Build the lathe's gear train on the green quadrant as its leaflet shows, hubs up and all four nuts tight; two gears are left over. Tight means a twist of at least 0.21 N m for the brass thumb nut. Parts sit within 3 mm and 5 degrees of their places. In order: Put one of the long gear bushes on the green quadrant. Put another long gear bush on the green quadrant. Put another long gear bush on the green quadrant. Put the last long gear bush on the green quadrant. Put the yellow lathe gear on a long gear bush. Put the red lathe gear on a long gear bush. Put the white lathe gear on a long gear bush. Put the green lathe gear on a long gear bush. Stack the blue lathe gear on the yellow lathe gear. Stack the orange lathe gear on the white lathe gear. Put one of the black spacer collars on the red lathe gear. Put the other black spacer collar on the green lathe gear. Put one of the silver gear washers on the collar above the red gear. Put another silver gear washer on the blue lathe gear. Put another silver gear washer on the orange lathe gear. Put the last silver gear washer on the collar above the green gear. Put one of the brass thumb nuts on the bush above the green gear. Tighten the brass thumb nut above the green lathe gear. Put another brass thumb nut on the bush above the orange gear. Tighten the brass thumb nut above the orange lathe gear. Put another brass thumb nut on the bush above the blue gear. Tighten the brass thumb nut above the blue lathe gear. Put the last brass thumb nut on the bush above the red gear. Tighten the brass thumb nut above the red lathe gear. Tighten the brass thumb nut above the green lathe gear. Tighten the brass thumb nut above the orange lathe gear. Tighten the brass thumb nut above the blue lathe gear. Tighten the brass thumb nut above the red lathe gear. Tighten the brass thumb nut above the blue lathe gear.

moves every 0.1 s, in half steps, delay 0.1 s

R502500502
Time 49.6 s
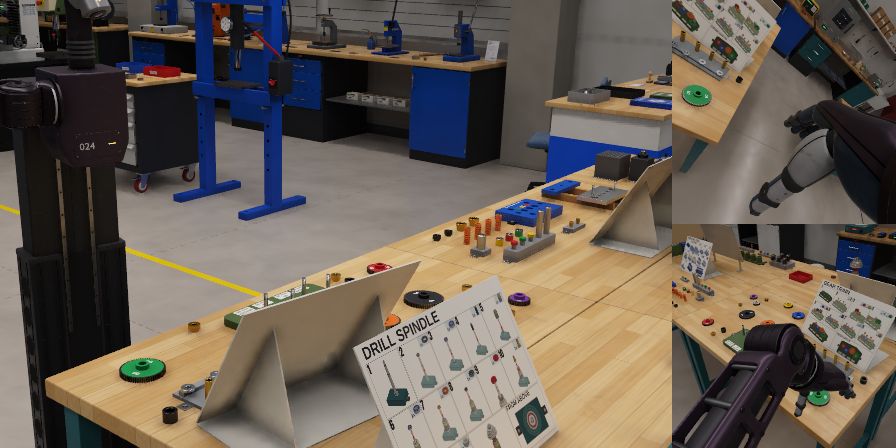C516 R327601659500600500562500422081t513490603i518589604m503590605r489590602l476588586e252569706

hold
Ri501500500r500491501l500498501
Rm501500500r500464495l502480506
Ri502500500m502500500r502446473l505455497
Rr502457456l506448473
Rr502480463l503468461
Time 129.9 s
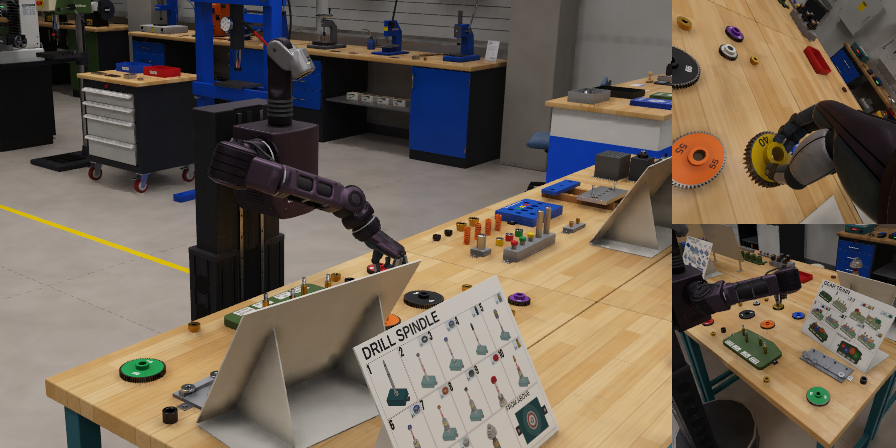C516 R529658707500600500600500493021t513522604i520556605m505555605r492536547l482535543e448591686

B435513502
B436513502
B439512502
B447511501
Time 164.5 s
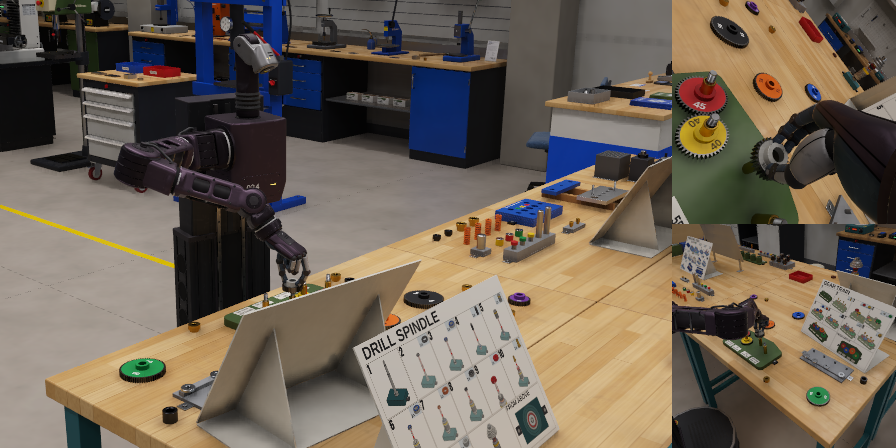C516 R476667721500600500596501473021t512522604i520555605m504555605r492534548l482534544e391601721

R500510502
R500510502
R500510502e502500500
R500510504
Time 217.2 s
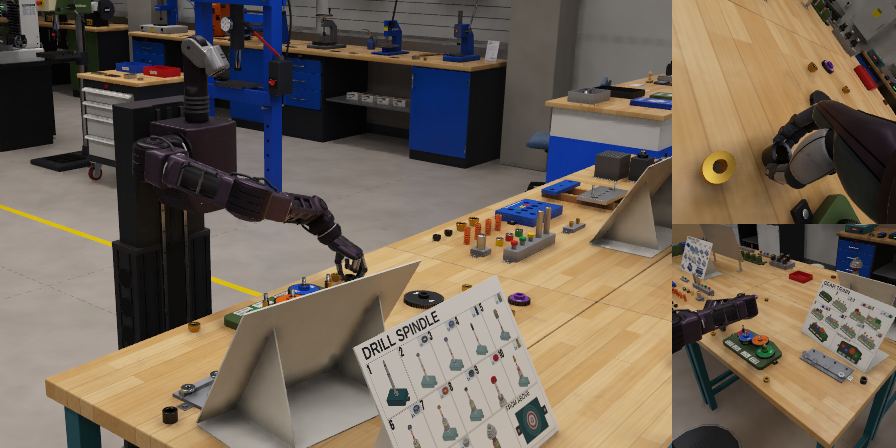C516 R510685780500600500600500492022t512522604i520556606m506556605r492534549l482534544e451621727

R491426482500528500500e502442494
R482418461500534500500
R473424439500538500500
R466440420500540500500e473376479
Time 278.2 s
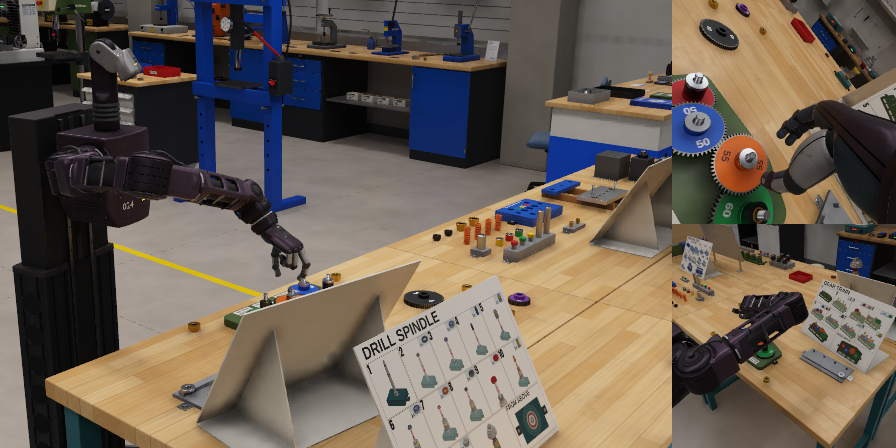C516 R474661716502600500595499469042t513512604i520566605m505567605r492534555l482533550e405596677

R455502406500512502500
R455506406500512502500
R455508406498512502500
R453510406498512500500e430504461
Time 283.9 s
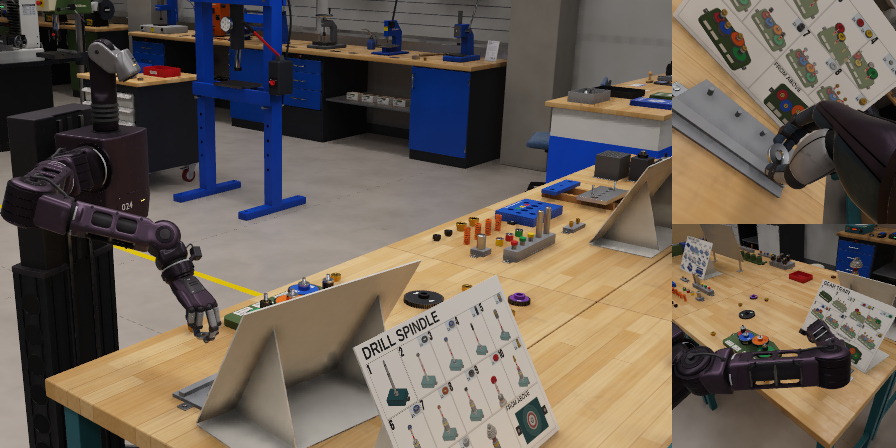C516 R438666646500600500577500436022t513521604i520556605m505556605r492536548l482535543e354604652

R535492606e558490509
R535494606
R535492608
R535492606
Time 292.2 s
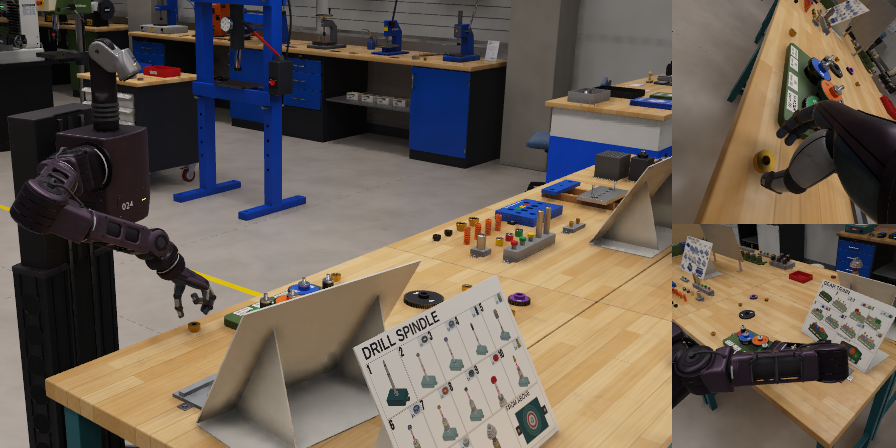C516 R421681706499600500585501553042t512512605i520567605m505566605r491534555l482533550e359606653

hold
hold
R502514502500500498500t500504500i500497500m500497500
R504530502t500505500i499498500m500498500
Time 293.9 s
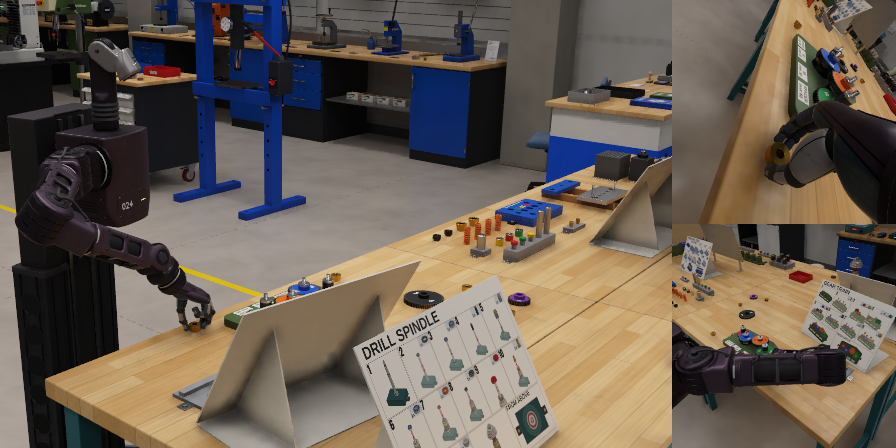C516 R422689706500600500585500553024t513521605i520558606m505557606r492534555l482533550e361611653

Rt500507498i500498499m500498499r500500499l500500499
Rt501513497i500497499m500497498r500500497l500500498
Rt501514497i499495499m500495498
Rt501512497i499494499m500494498l501500498
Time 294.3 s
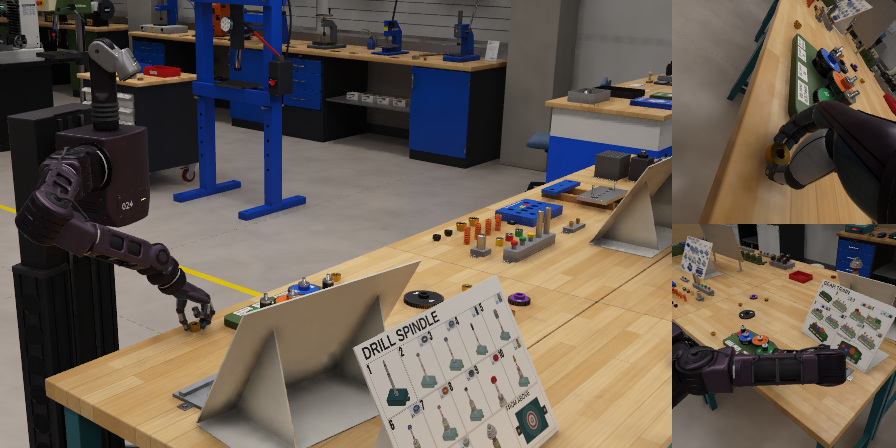C516 R422689706500600500585500553022t513522604i520557605m505557605r492534554l482533549e361611653

Rr500500498l501500498
Rr500500498
Rr500500498l500500498
hold
Rr500500498l500500498
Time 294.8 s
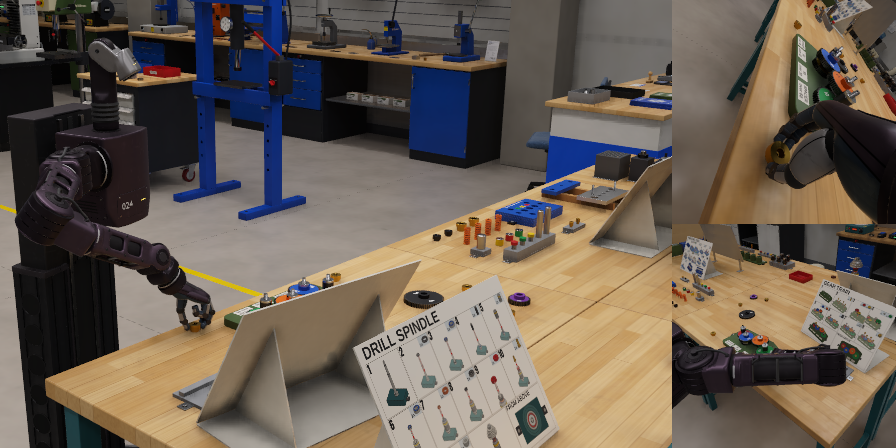C516 R422689706500600500585500553022t513523604i520557605m506557605r492533550l482533546e361611653

R500498502
R500490502
R500482502r500501498l500501499
R500472502500504500500
R502462502500508500500
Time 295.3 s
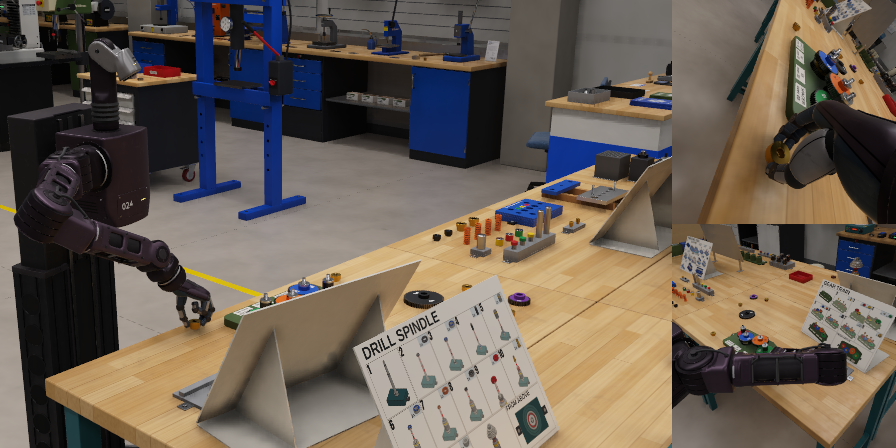C516 R422687706500600500585500553022t513523604i520557605m506557605r492534548l482534544e361610653

R510444504500516500500
R522430507500524500500
R543424512500530500500
R563428515500532500500e552462511
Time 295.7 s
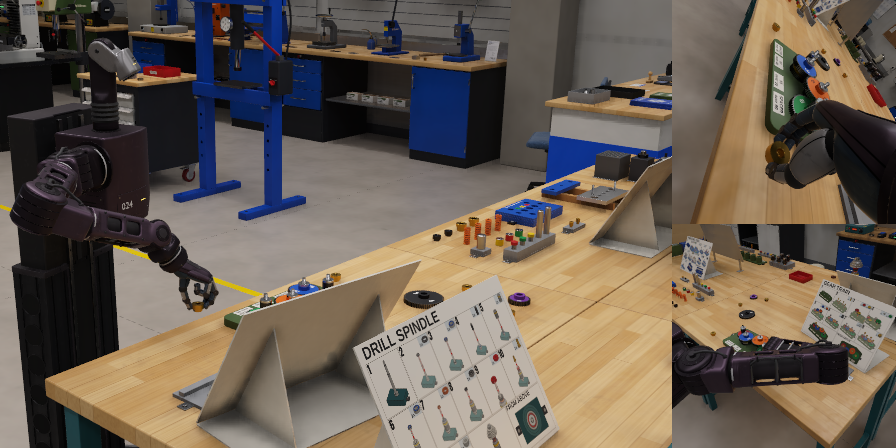C516 R425675706500600500591500541022t513523604i520557605m506557605r492534548l482534544e359607653

R583442518500534500500
R595458521498534500500
R601470523498534500500
R601476523500534498500
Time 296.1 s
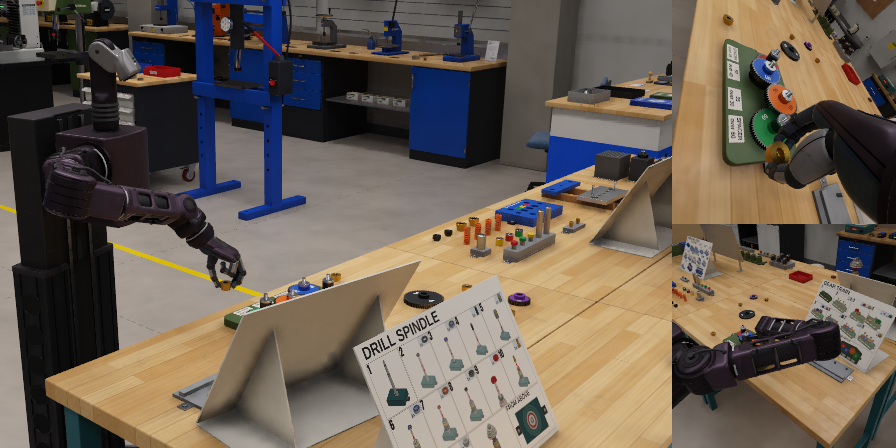C516 R442664710500600500598500519022t513523604i520557605m506557605r492534548l482534544e373600656

R591488520500532498500
R577498518500528498500
R552514511498520500500
R526522505498512498500
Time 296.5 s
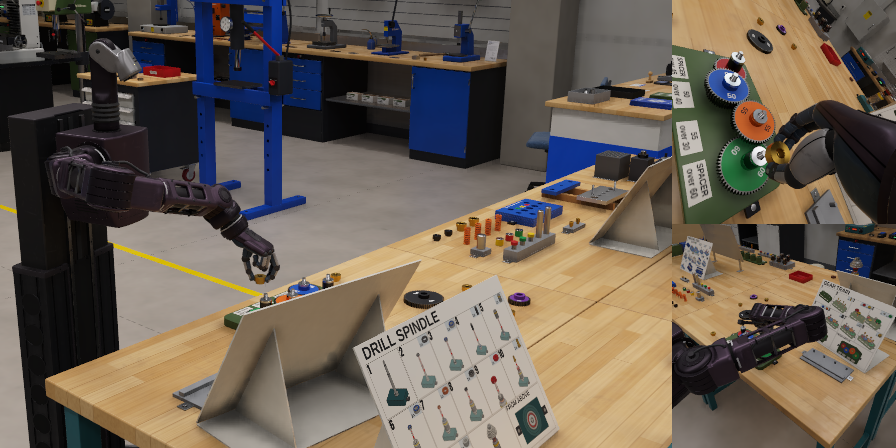C516 R460662713500600501600500497022t513523604i520557605m506557605r492534548l482534544e390599665

R508518502
hold
R498500504500500500500
hold
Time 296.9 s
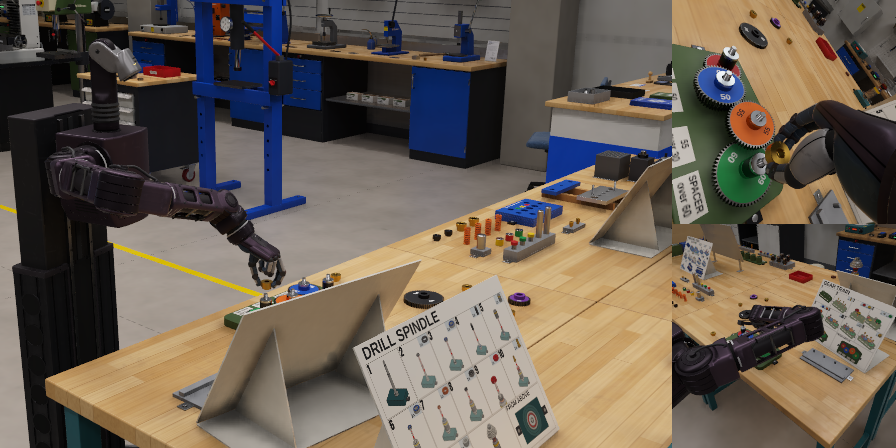C516 R462665713501600500600499494022t513523604i520557605m506557605r492534548l482534544e394602667

hold
R498500502
R498504502
R496508502
R496508502500500498500
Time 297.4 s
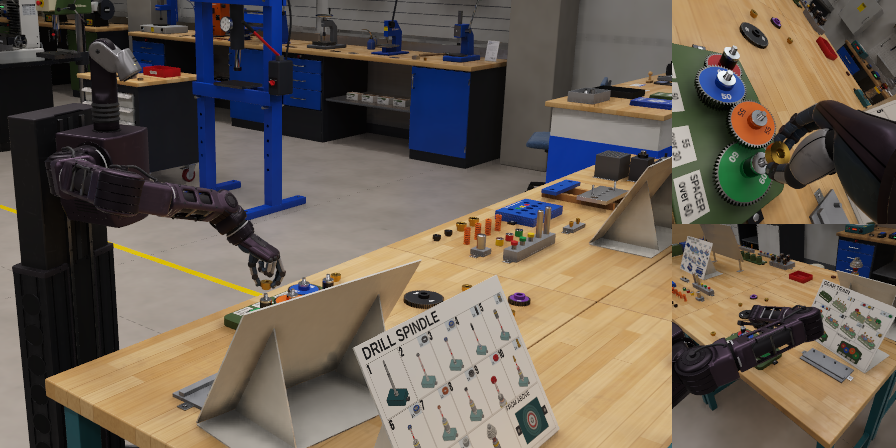C516 R462666713500600500600500494022t513523604i520557605m506557605r492534548l482534544e394602667

R496508504
R498510504
R500510502
R500510502
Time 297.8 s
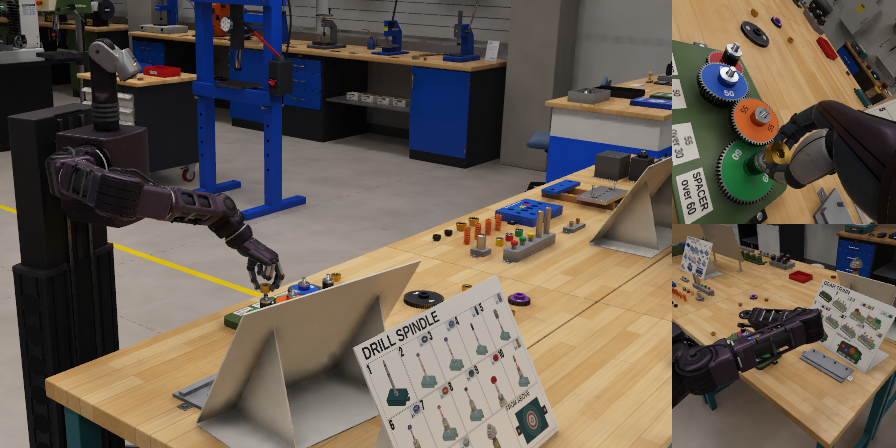C516 R461668713501600500600499494022t513523604i520557605m506557605r492534548l482534544e394604666

R498510502
R498512504
Rt502510498i499493498r500501499l500501499
R498504504
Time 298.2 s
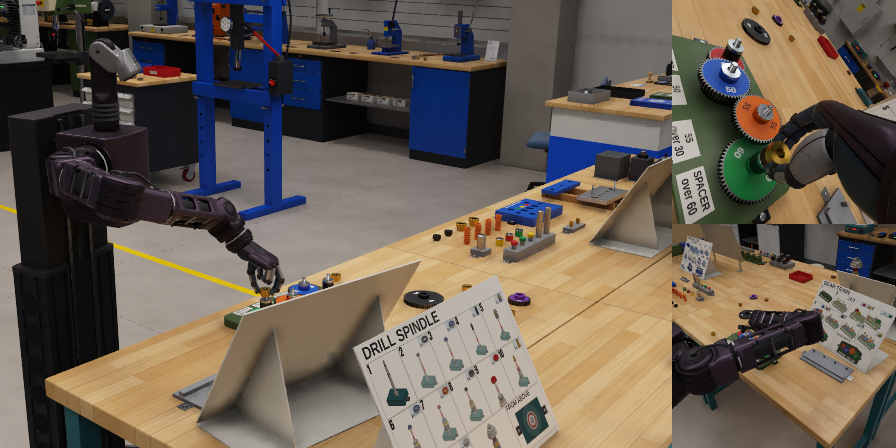C516 R461670713501600500600499494022t513523604i520557606m506557605r492534548l482534544e394605666

R498498504
hold
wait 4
R498498504500516500500
R498498504500528500500t501508498i499495499m500495498r499501500
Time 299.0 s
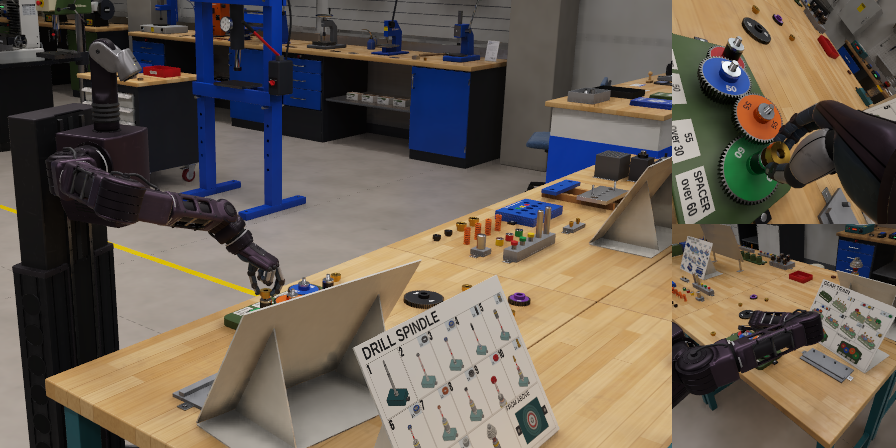C516 R461670713501600500600499494022t513523604i520557605m506557605r492535547l482535543e394605666

R498500504500522500500t500503500i500498500m500498500r500501500
R498500504500510500500t500499500i500501500m500501500r500499500
Rt501497500i500503500m500503500r500499500
R498500502t501495500i500505500m500505500
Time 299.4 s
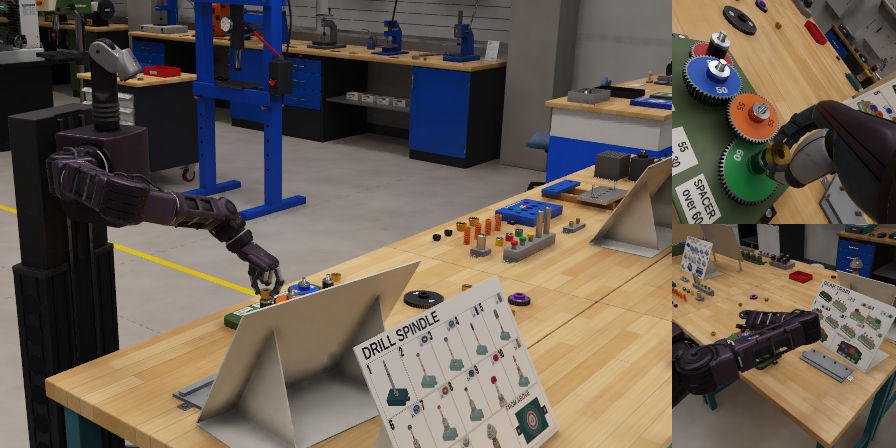C516 R461670713501600500598499480024t512522605i520558606m506558606r492536547l482535543e396606668

Rt501494500i500505500m500505500r500500503l500499503
Rt500496500i500503500m500503500r500499503
Rm500500499r500499506l500498505
R502498498i500499500m500499500l500500503
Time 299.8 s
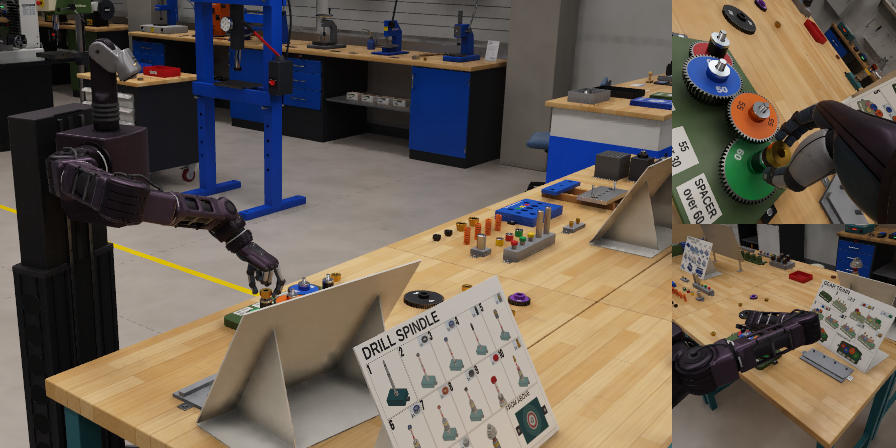C516 R461671713501600500598499480034t513516605i520563606m506564606r492534549l482534545e396606668

R517502481500500502500
R528504467r500500502l500500501
R521504489r500500502l501499502
R509500524500500500500t500503500
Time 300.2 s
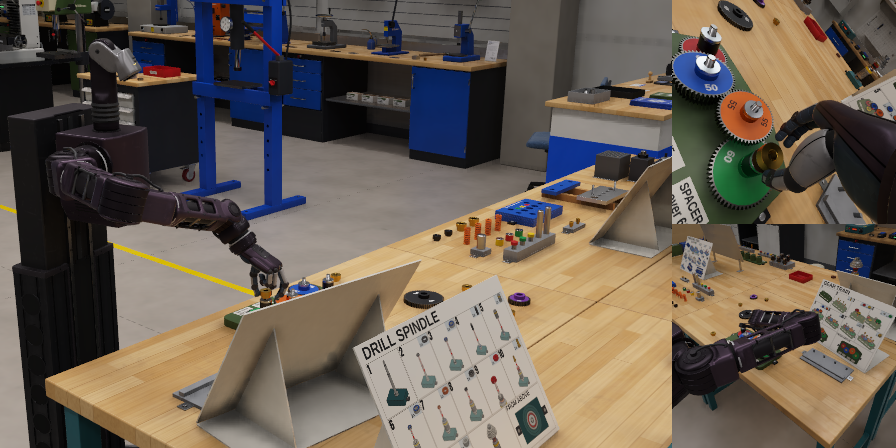C516 R464671710500600500598500480037t512513605i520562606m506563606r492534554l481534548e396606668

R510500547t501504500
R509498553t506505500
R480498547t509509500
R448498534t508512500
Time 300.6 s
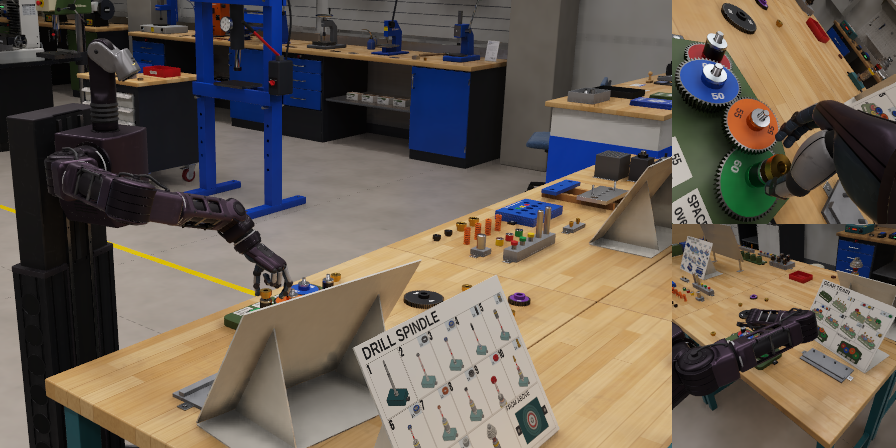C516 R465671717500600500598500480038t511512605i520562606m506563606r492534555l482533550e400607671

R450500496t502503500
R472498463t499499500
R485500445
R489502445m497491498
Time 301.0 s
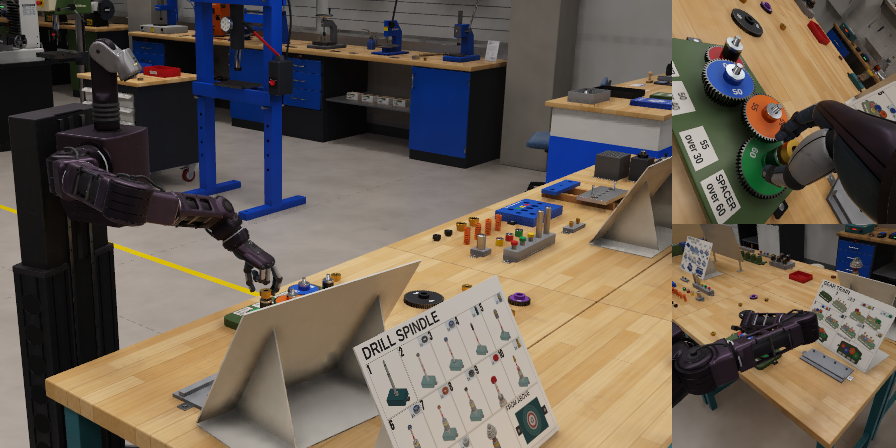C516 R459671717501600500598500481036t514518605i520562606m508571607r492534555l482533550e396607668

R518502461m498490498
R551500482i498491499m499497499e521492515
R551498515
R524498539i500499500m500502500
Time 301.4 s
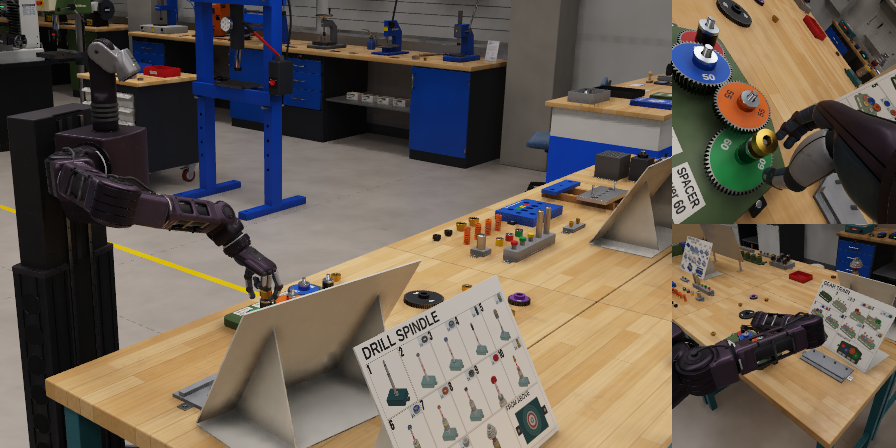C516 R462671708500600501598500480033t513516604i520563605m505561605r492534555l482533550e394607666

R512498549i500501500
R508498550t508503500
R480496545t511508500
R448498532t508511500
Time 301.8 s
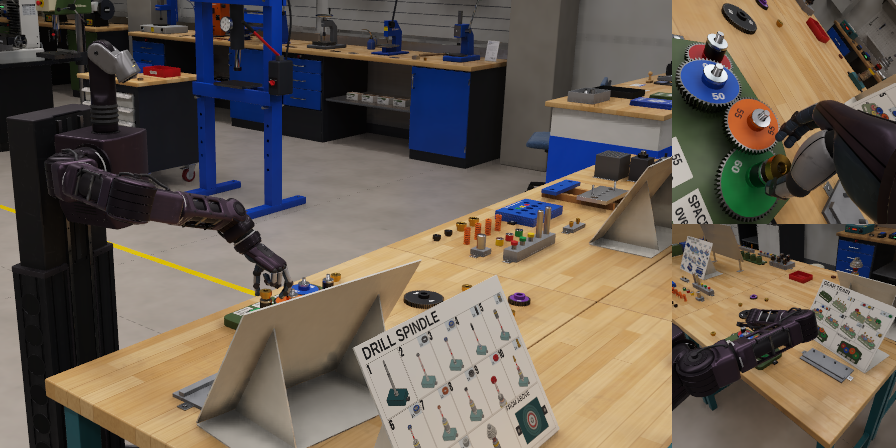C516 R466671715500600500598500480041t508508604i520562605m505563605r492534555l482533550e400607671

R448500495t501503500
R472500463t498500500
R485502445
R489502443m498490499
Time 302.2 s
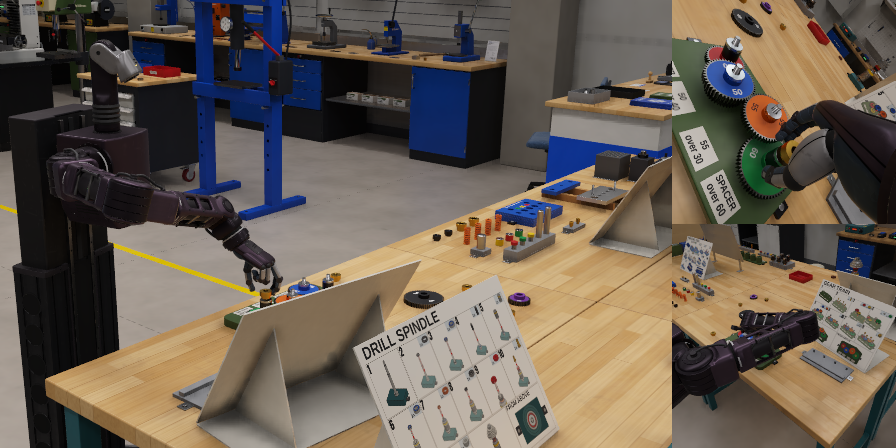C516 R459671717501600501598500481037t514517604i520562605m507571606r492534555l482533550e396607668

R518502461m499490499
R551500482i498491500m500497500
R549498514m500501500
R524498537i500499500e531494524
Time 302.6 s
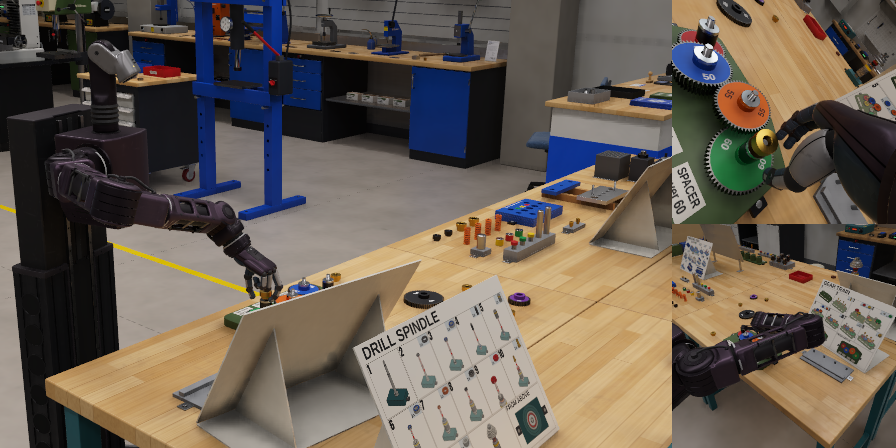C516 R462671708500600501598500480033t513516604i520563605m505561605r492534555l482533550e394607666

R512498549i500501500
R508498550t508503501
R480498547t511508501
R448498532t508511500
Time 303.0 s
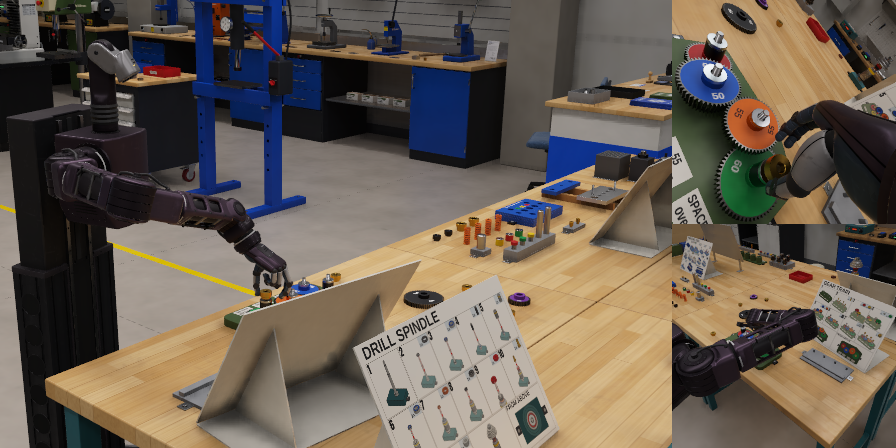C516 R465671715500600500598500480042t508508604i520562605m505563605r492534555l482533550e400606671

R448498495t502504500
R472498463t499500500
R485500445t498498500
R489502445m498490499
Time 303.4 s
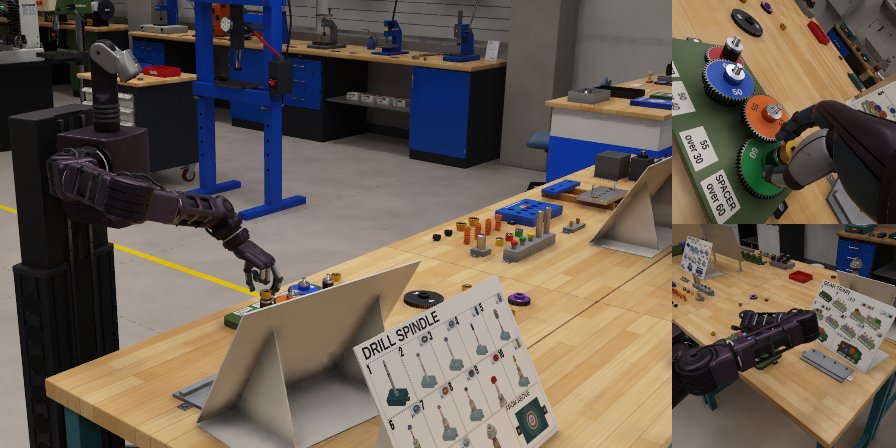C516 R459671717501600501598500481036t515518605i520563605m507571606r492534555l482533550e397606668

R518502459m499490499
R553500483i498491499m500497499
R549498514t499500500m500501500
R524498539i500499500
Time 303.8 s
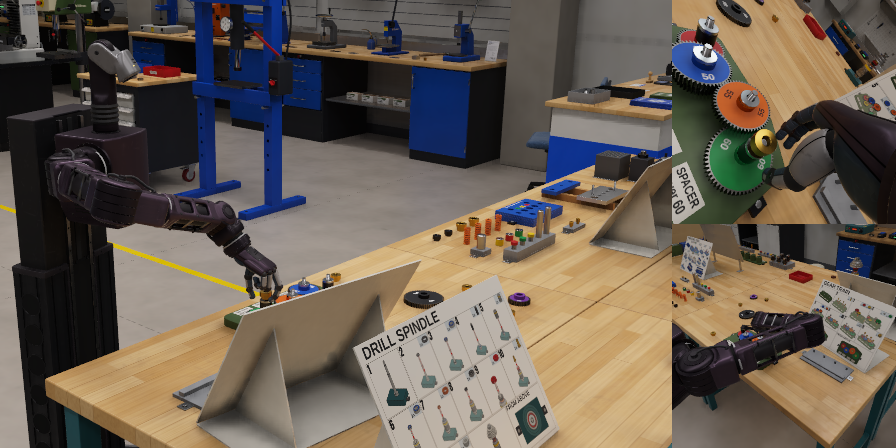C516 R464671708500600501598500480033t513516605i520562605m505561605r492534555l482533550e396606668

R510498549
R508498550t507503500
R480498547t511508500
R448498532t509511500e488494489
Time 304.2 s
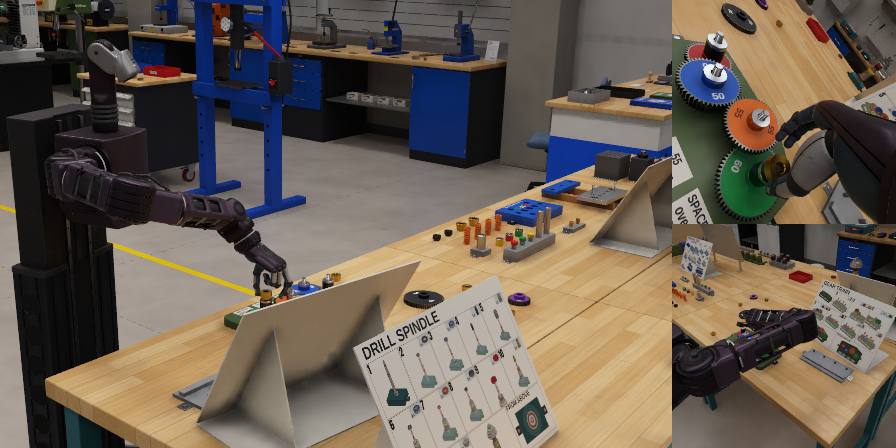C516 R465671715500600500598500480041t507508604i520562605m505562605r492534555l482533550e400607671

R448500495t502504500e471492475
R472500463t499500500
R485502447
R489502445t498498500m498490498
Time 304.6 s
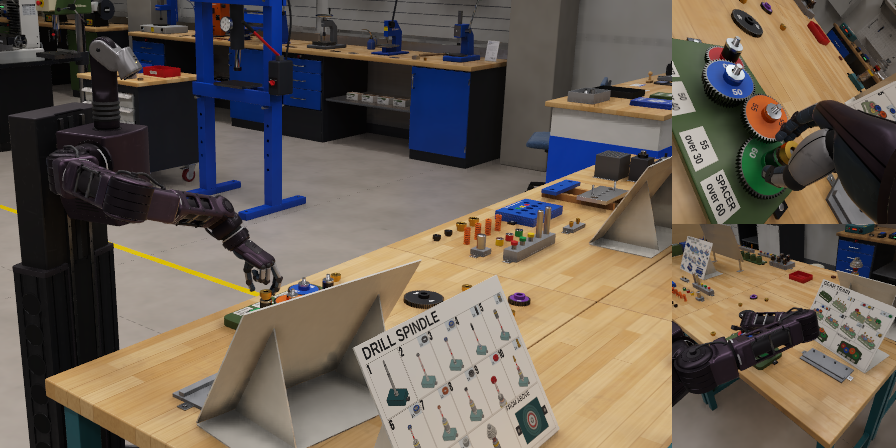C516 R459671717501600501598500481036t514518604i520562605m507571606r492534555l482533550e397606668

R518502459m499490498
R551500480i497491499m500496499
R549498514i499496499m500501500
R524498539i500499500
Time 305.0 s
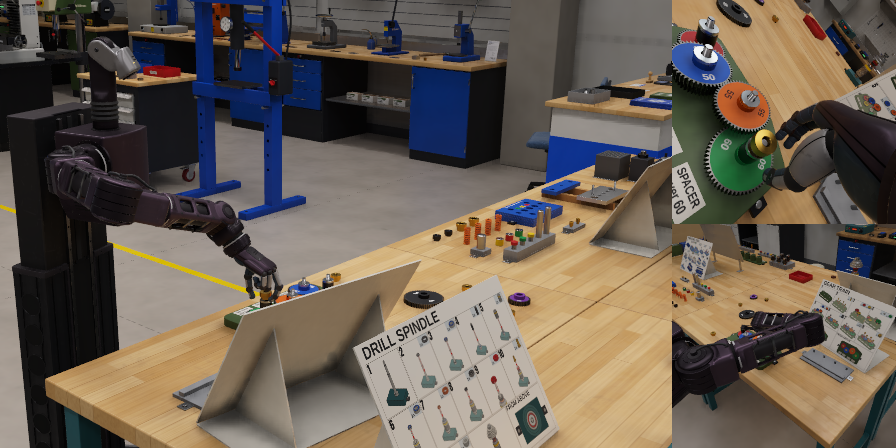C516 R462671708500600501598500480033t513516604i520563605m505561605r492534555l482533550e394606666

R512498549i501501500
R508498550t508503500
R480498547t511508500i500501500
R446500531t509511500
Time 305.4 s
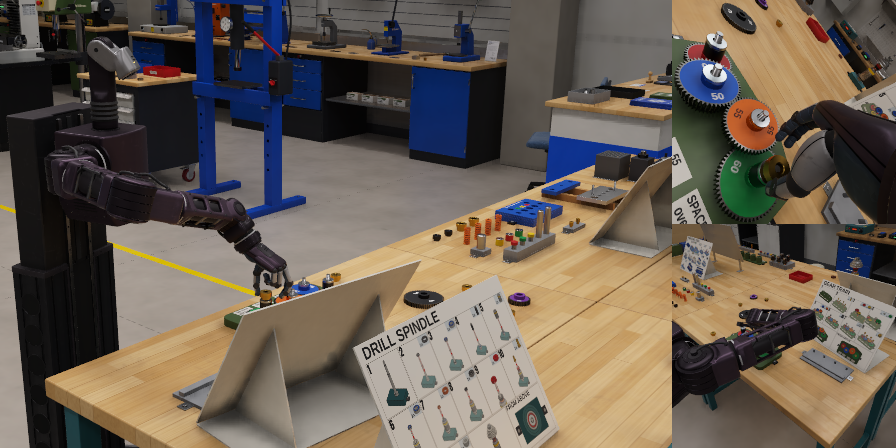C516 R466671715500600501598500480042t508508604i520562605m505563605r492534555l482533550e400606671

R448500493t502504500
R472498463t498500500
R487500447m499496500
R489502445m498490499
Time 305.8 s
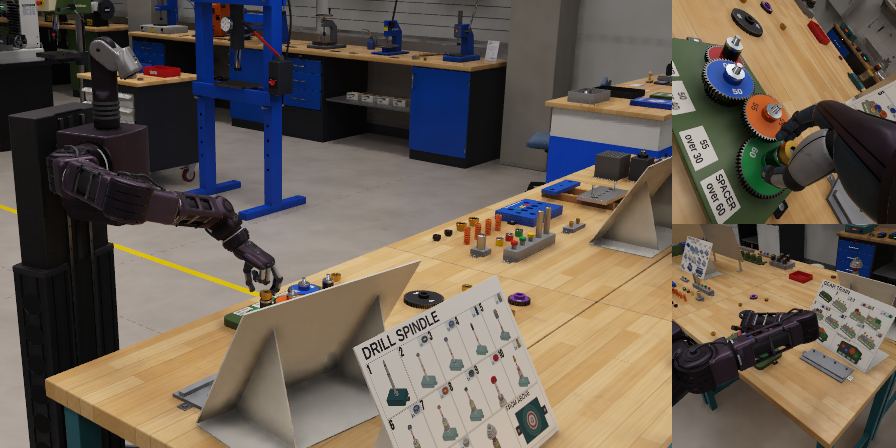C516 R459671717501600501598500481037t515517604i520563605m507571606r492534555l482533550e396606668

R518500459i498495500m499489499e492492496
R551500480i498491499m500497499e523490517
R549498514i499496500m500501500e533496524
R524498539i500499500e531500524
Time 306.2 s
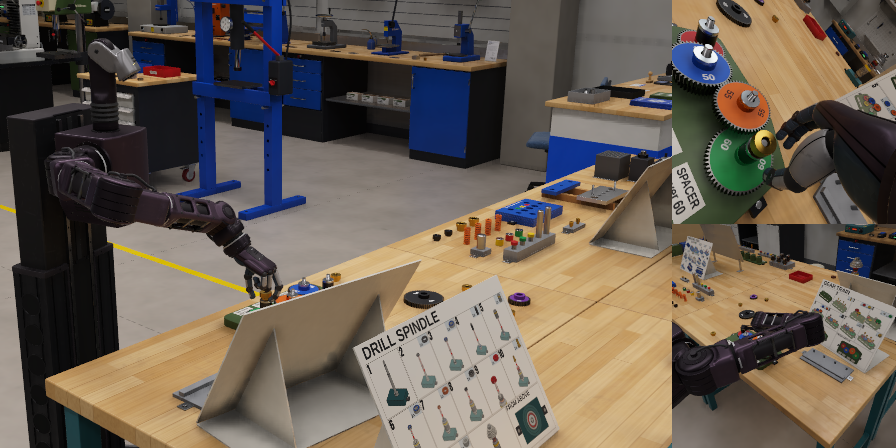C516 R462671708500600501598500480033t513516604i520563605m505560605r492534555l482533550e394605667

R512498549i500501500
R508498550t508503501
R480498547t511508501
R448498536t509511500
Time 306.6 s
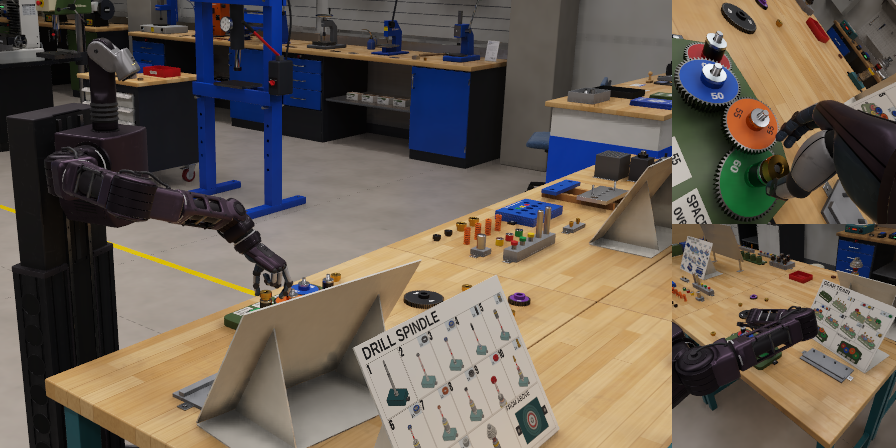C516 R466671717500600500598500480039t511511605i520562605m505562605r492534555l482533550e401606672

R449498518t502504500
Rt499500500
R494500504t497498500
hold
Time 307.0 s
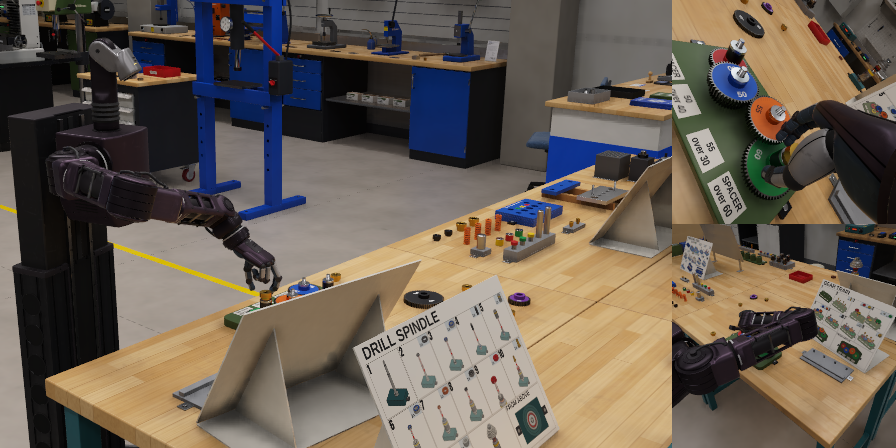C516 R458671720500600500598500480034t515517605i520563605m506566606r492534555l482533550e399606670

Rt499499500m499496499
R498500490m499496499
R498500468m499495499
R492500450
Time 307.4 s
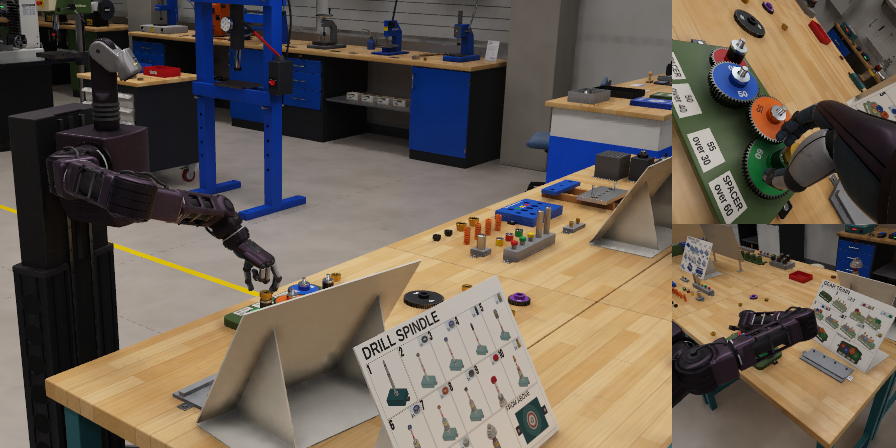C516 R458671720500600501598500480035t513516605i520563605m506565606r492534555l482533550e399606670

R485500439m498493499
R498502450m498488498
R538500470i498492500m499491498
R556498499i499492500m500500499
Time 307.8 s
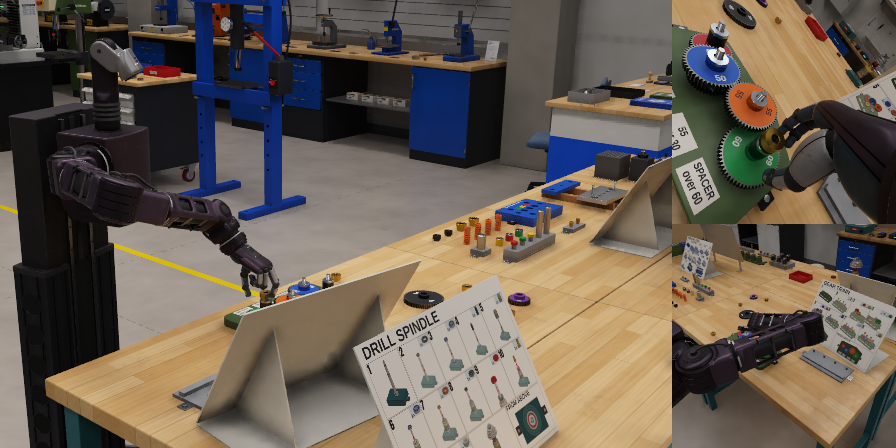C516 R458671710500600501598500480036t513516605i520568605m505561605r492534555l482533550e392605665

R537498528i500498500m500503501
R514500545m501504501
R512498549i500502500
R496498550t510505500
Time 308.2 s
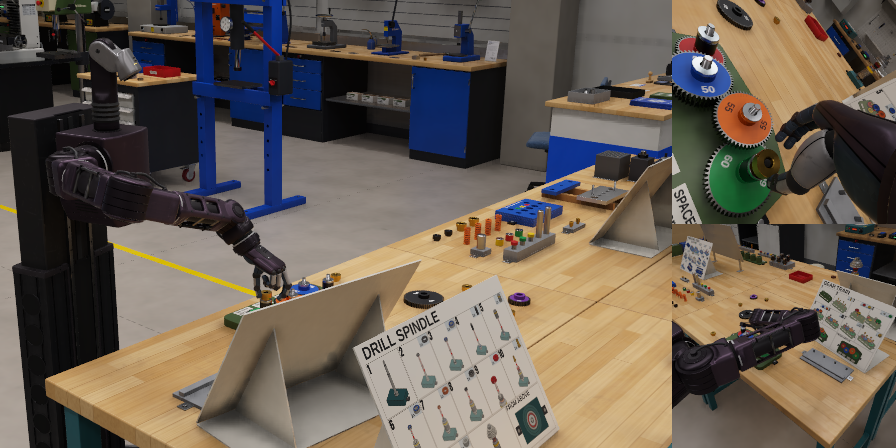C516 R465671711499600500598501480037t504512604i520561605m505561605r492534555l482533550e398606669

R460498546t514510501
R445500517t508509500e481492483
R461498478t501502500e467492472
R482498453t498499500e463496472
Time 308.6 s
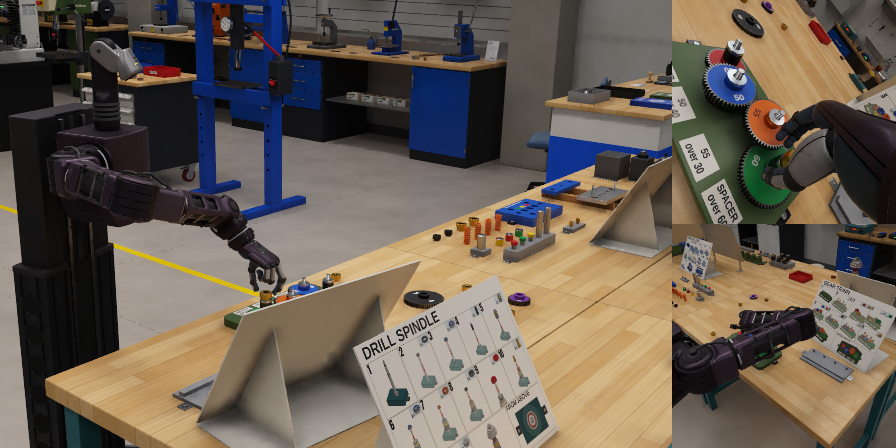C516 R460671719500600500598500480033t515517605i520563605m506562605r492534555l482533550e399606670

R485502441e457498470
R501500448m497490498
R538500464t499499500i498493499m498490498
R552498497i499493500m499498500
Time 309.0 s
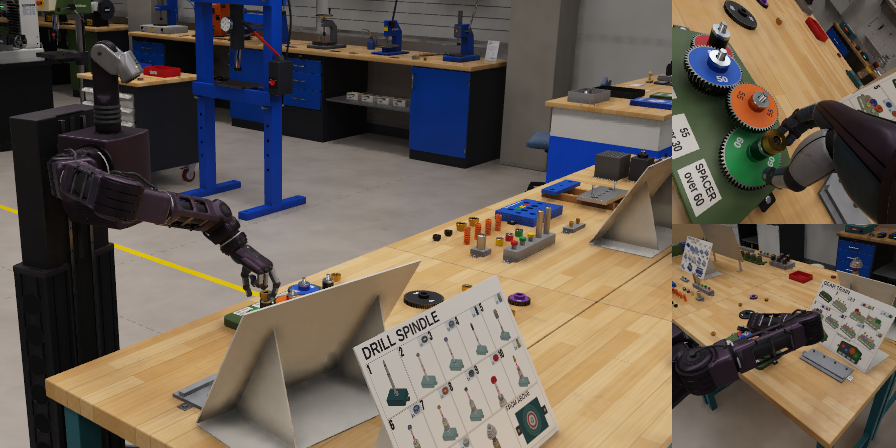C516 R458671710500600500598500480037t513517605i521568606m506564605r492534555l482533550e393605665

R537500528i500498500m500501501
R516498545
R512498551i500501500
R502498546t510503501m500501500
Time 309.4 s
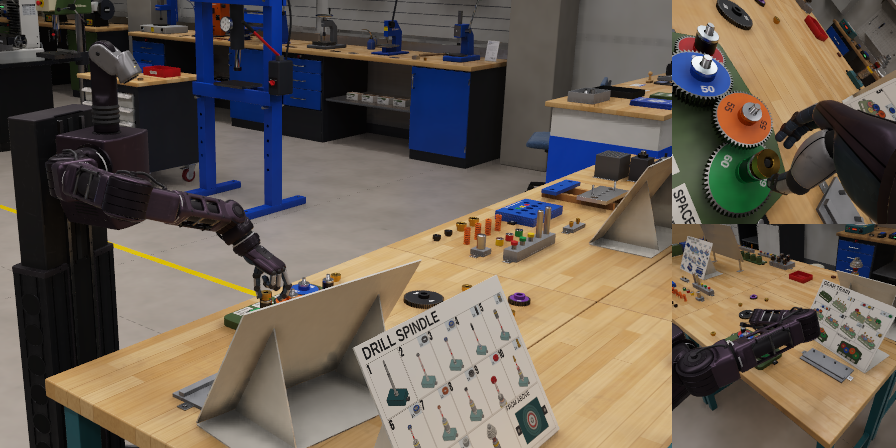C516 R465671711500600500598500480035t504514604i520562605m505562605r492534555l482533550e398605669

R482496535t515507501
R474490509t515511500
R475482479t504504500
R485480471t499500500
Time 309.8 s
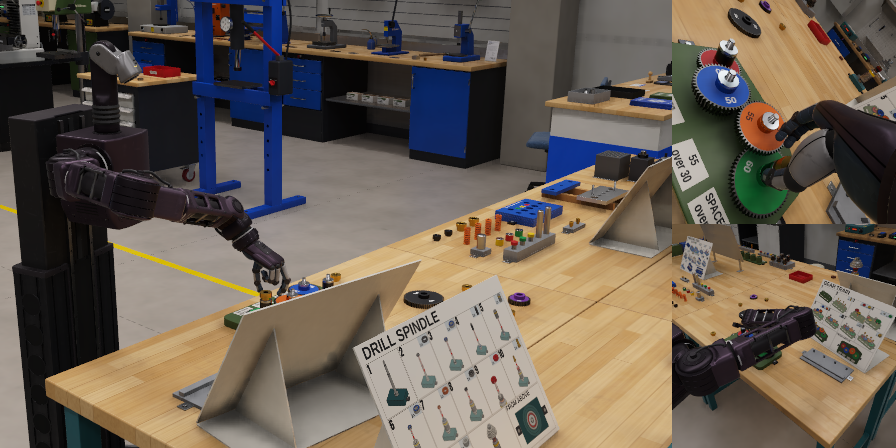C516 R463671718500600500598500480033t514517604i520562605m505563605r492534555l482533550e400605671

Rt497498500
R500496500
Rt498499500
Rt499500500
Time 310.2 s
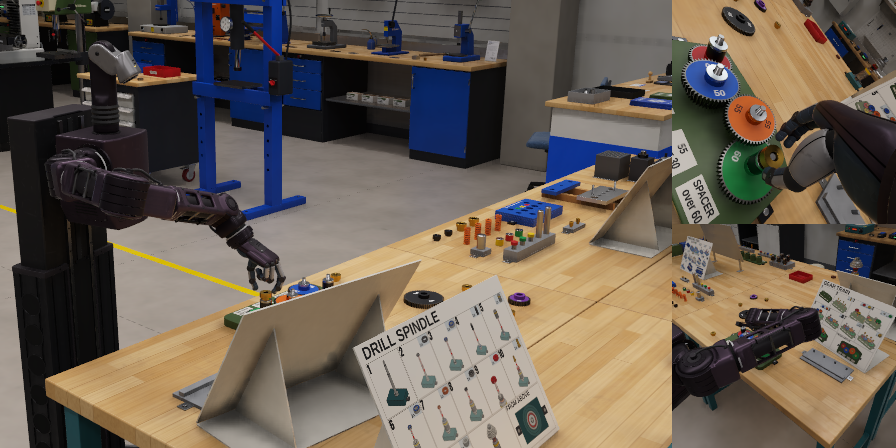C516 R461668713500600500598500480034t514516604i520562605m505563605r492534555l482533550e396604668

R498496502t499496500i500504500m500504500
R498486502t500496500
R504472506
R517464519
